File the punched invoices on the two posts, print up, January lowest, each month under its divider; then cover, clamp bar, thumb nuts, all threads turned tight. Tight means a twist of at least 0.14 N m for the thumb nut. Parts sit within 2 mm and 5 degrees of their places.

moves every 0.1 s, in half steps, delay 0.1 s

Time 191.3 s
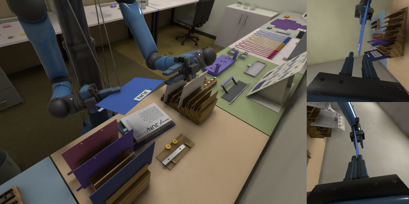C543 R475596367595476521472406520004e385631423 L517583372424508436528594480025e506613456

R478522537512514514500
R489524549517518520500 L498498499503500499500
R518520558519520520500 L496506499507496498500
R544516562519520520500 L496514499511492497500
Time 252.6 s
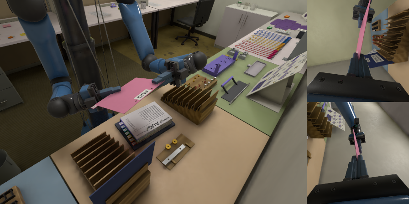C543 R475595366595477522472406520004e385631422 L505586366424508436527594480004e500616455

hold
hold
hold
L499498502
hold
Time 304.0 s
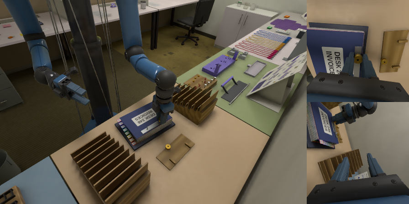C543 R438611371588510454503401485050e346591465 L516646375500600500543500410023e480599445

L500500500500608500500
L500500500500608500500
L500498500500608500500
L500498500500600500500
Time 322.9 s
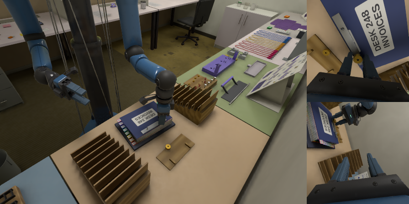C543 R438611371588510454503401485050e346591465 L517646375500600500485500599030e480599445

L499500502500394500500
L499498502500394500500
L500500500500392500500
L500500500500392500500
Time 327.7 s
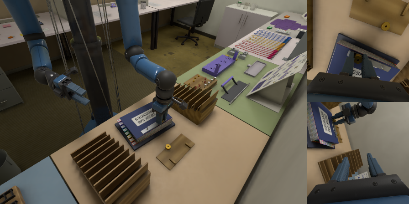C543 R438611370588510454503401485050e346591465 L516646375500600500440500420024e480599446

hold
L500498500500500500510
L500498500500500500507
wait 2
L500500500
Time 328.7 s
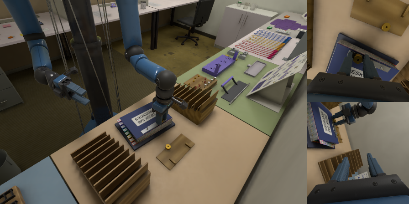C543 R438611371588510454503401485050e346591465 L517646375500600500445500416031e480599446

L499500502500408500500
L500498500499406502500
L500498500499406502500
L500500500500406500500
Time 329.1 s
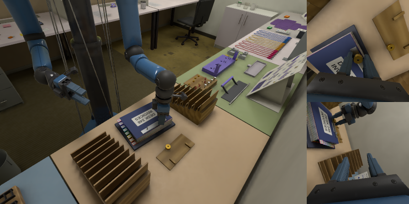C543 R438611371588510454503401485050e346591465 L516646376500600500510500401031e480599446

L500500500500406500500
L500492500500424500504
L500478500500460500500
L501472498500478500500
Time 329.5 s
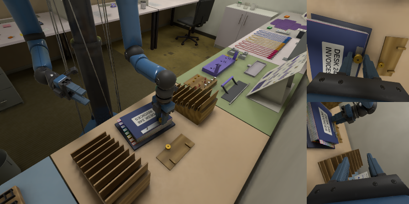C543 R438611371588510454503401485050e346591465 L517646375500600500570499428031e480599446

L501480496500476500500
L505490483502470501500
L512496462502468501500
L520498437500466500500
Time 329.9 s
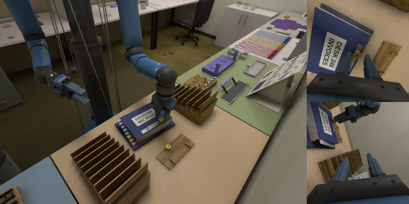C543 R438611371588510454503401485050e346591465 L517641374500600500583500444035e481598443

L525500420500466500500
L527504414500466500500
L523510419498466499500
L517524438498466499500
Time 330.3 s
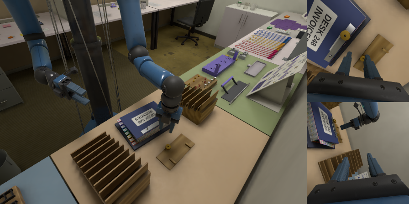C543 R438611371588510454503401485050e346591465 L522642358500600501594500467035e487592429

L511540466498468499500
L504544487498474499500
L501532498498482499500
L500516500
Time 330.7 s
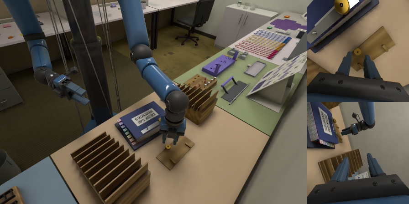C543 R438611370588510454503401485050e346591465 L525649348500600500600500490035e490587420

L500506500500498500500
hold
hold
hold
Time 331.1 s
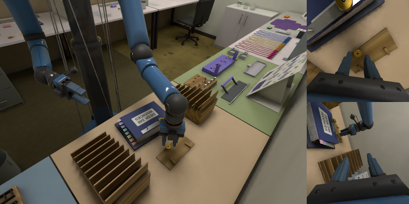C543 R438611371588510454503401485050e346591465 L525652348501600500600499494035e491586420

L499506502
L499514502
L499528502499502502500
L500538500
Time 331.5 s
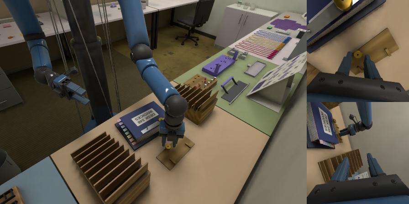C543 R438611371588510454503401485050e346591465 L525654348500600500600500494035e490587420

L500532500500500500500
L501520498
hold
hold
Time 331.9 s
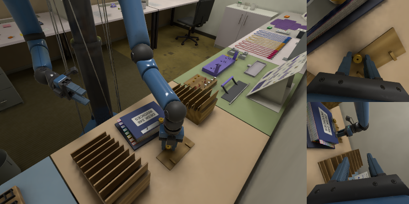C543 R438611371588510454503401485050e346591465 L525660348500600500600500493035e491586419

hold
L499500502500500500465
hold
hold
hold
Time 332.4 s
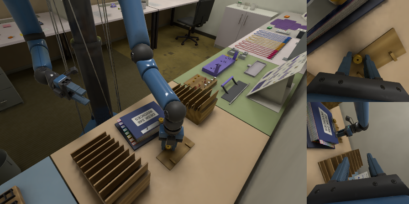C543 R438611371588510454503401485050e346591465 L525660348500600500600500493034e491586419

hold
hold
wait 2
L500490500500496500500
L500478500500490500500
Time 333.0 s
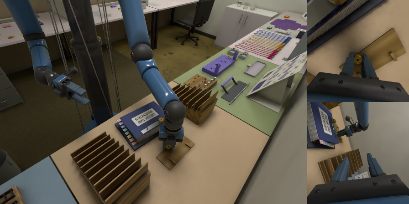C543 R438611371588510454503401485050e346591465 L525660349500600500600500494023e491586419

L500456500500480500500
L497434501500470500500
L488426505500464500500
L476434511500464500500
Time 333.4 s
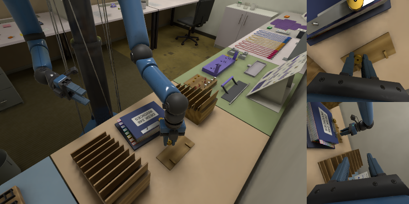C543 R438611371588510454503401485050e346591465 L524649349500600500599500512023e490587421

L458458520502464501500
L442480526502464501500
L435494526500464500500
L440500525499466502500
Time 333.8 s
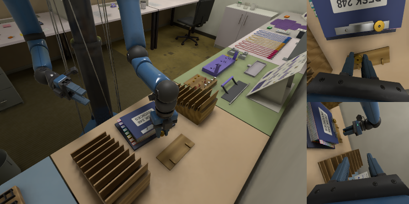C543 R438611371588510454503401485050e346591465 L514641353501600500592499539023e485591426

L459500519499476502500
L478500510500486500500
L491500503
hold
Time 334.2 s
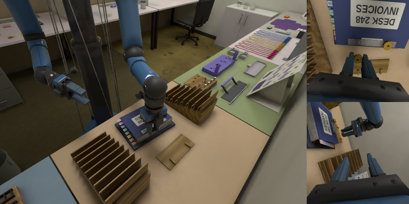C543 R438611371588510454503401485050e346591465 L506641356501600500585500553023e481594431

L500500500
hold
L499500502
L496500505500496500500
L490500512500490500500
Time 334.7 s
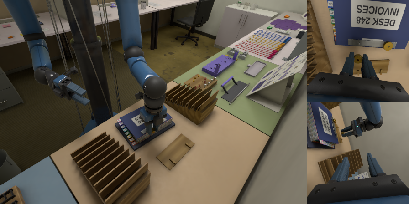C543 R438611371588510454503401485050e346591465 L506641356500600500585500553023e481594431

L483500522500482500500
L476502530500476500500
L478502529499480502500
L486502519499486502500
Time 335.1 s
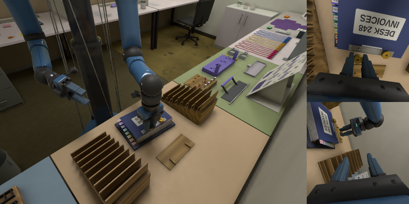C543 R438611371588510454503401485050e346591465 L503641361501600500577500564023e478596436

L493504508
L497510501502498501500
L501514498
L503516499
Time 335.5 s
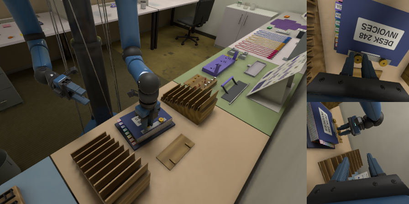C543 R438611371588510454503401485050e346591465 L500643363500600500573500568023e477597439

L502514501
L500508500
hold
hold
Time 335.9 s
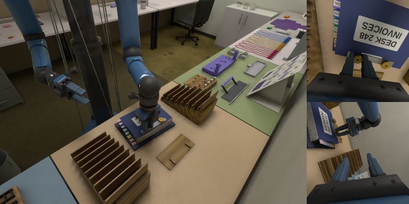C543 R438611371588510454503401485050e346591465 L501646363500600500573500568023e477597439

hold
L500502500501542498500
L500502500499584497500
L500502500500596500500
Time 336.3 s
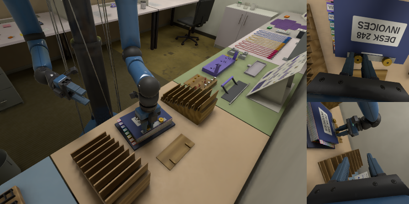C543 R438611371588510454503401485050e346591465 L501646363500600500586500551023e477597439

L500500500500598500500
L500500500500600500500
L500500500500598500500
L500500500500598500500
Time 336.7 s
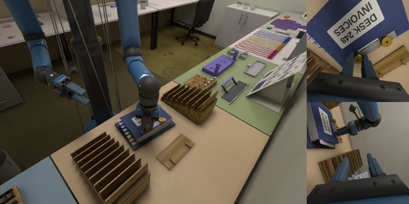C543 R438611371588510454503401485050e346591465 L501646363500600500598500479023e477597439

L500500500501598498500
L500500500501598498500
L500500500500598500500
L500500500500598500500
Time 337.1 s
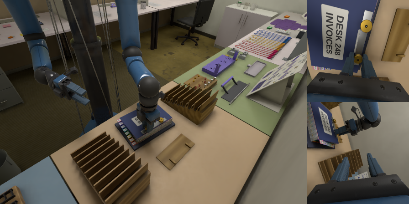C543 R438611371588510454503401485050e346591465 L501646363500600500557500418023e477597439

L500500500498598499500
L498500499498598499500
L497500501500598500500
L499500502500598500500
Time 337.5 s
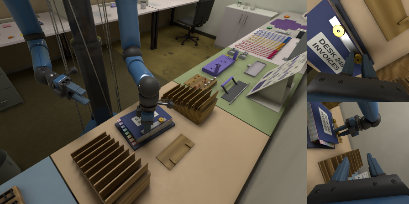C543 R438611371588510454503401485050e346591465 L501646363500600500486500401023e477597439

L499500502500598500500
L499500502500598500500
L499500502500590500500
L499500502500556500500
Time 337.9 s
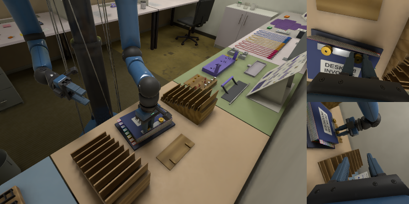C543 R438611370588510454503401485050e346591465 L501646363500600500423500436023e477597439

L499500502500520500500
hold
hold
L499500502500500500510
L499500502500500500507
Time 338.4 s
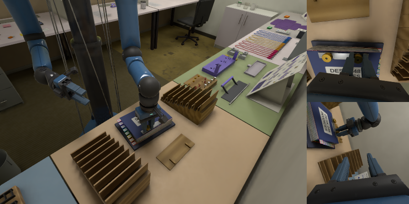C543 R438611371588510454503401485050e346591465 L501646363500600500413500450023e477597439

hold
hold
L500500500500474500500
L500500500500430500500
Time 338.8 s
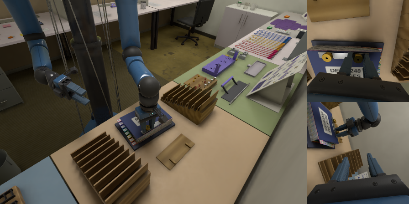C543 R438611371588510454503401485050e346591465 L501646363500600500415500448030e477597439

L501500498500402500500
L500498500500394500500
L500498500500392500500
L500500500500392500500
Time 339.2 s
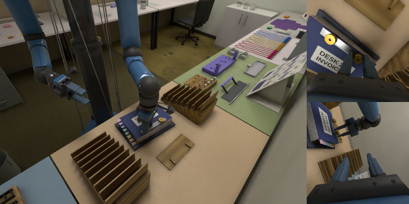C543 R438611371588510454503401485050e346591465 L501646363500600500471500404030e477597439

L500500500500392500500
L500500500500392500500
L500500500500392500500
L500500500500392500500
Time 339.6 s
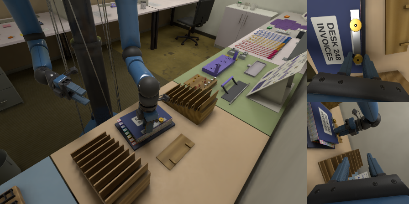C543 R438611371588510454503401485050e346591465 L501646363500600500551500414030e477597439

L500498500500394500500
L500498500499392502500
L500500500499392502500
L499500502500392500500
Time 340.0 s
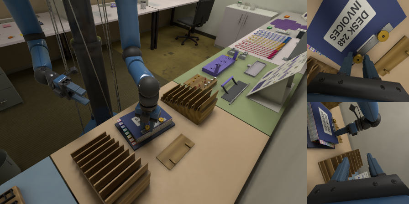C543 R438611371588510454503401485050e346591465 L501646363500600500598500479030e477597439

L500500500500392500500
L500500500500392500500
L500498500500394500500
L500498500499394502500
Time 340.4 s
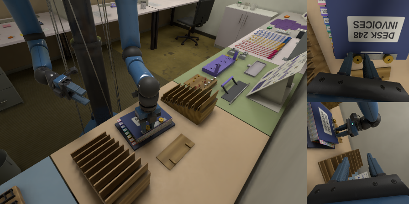C543 R438611371588510454503401485050e346591465 L501646363501600500582500557030e477597439

L500500500499392502500
L500500500500392500500
L500500500500392500500
L500500500500392500500
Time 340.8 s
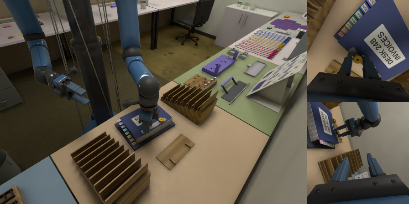C543 R438611371588510454503401485050e346591465 L501646363500600500514500599030e477597439

L500500500500392500500
L498498499500392500500
L499498502499394502500
L499500502499394502500
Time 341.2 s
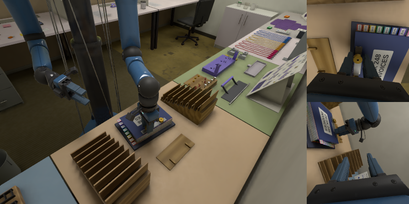C543 R438611371588510454503401485050e346591465 L501646363500600500437500578030e477597438

L500500500500392500500
L500500500500392500500
L500500500500416500500
L500500500500460500500
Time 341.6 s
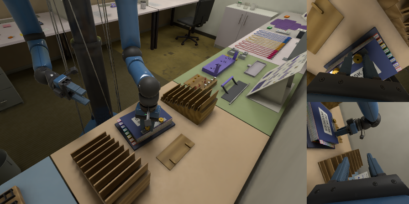C543 R438611371588510454503401485050e346591465 L501646363500600500400500509030e477597439

hold
hold
L500500500500500500470
hold
hold
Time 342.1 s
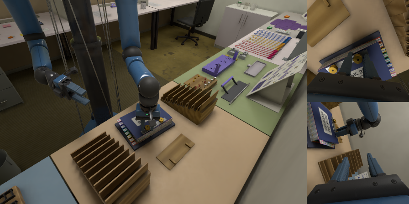C543 R438611371588510454503401485050e346591465 L501646363500600500400500499030e477597439

hold
hold
hold
L500498500500526500500
L500498500500570500500
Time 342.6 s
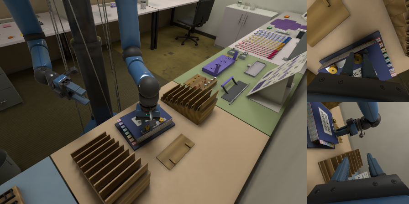C543 R438611371588510454503401485050e346591465 L501646363500600500400500502023e477597439

L500498500500598500500
L500498500500606500500
L500498500500608500500
L500498500500608500500
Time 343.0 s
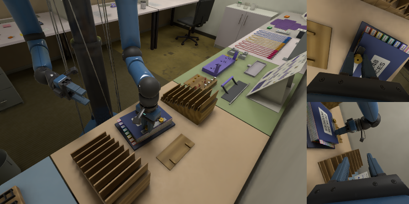C543 R438611371588510454503401485050e346591465 L501646363500600500427500568023e477597439

L500498500498606499500
L500498500498606499500
L499498502501608498500
L499498502501608498500
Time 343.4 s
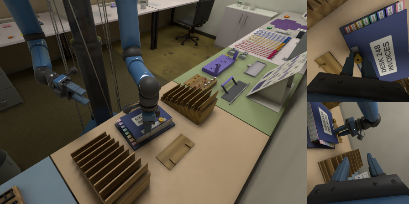C543 R438611371588510454503401485050e346591465 L501646363500600500499500600023e477597439

L500498500500608500500
L500498500500608500500
L500498500500608500500
L499498502500608500500
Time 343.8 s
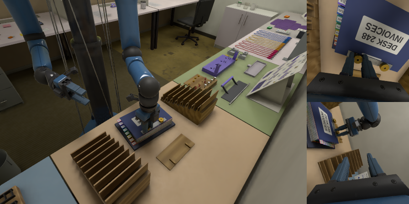C543 R438611371588510454503401485050e346591465 L501646363500600500573500568023e477597439

L499498502500608500500
L499498502500608500500
L499498502500608500500
L500498500500608500500
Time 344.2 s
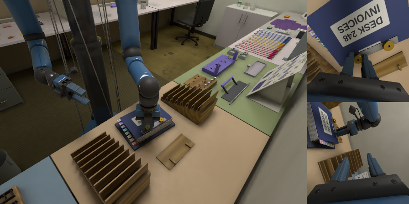C543 R438611370588510454503401485050e346591465 L501646363500600500600500493023e477597439

L500498500500608500500
L500498500498608499500
L499498502498608499500
L499498502500608500500
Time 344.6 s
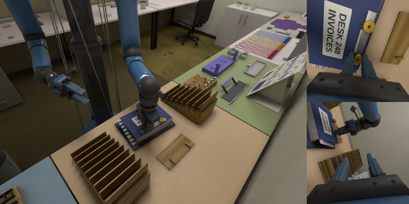C543 R438611371588510454503401485050e346591465 L501646363500600500562500422023e477597439

L499498502501608498500
L500498500499606497500
L500498500500608500500
L500498500500608500500
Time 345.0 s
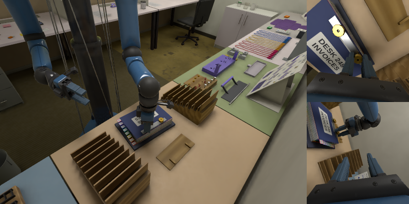C543 R438611371588510454503401485050e346591465 L501646363500600500485500401023e477597439

L500498500498608499500
L500498500500608500500
L500498500500582500500
L500498500498540499500
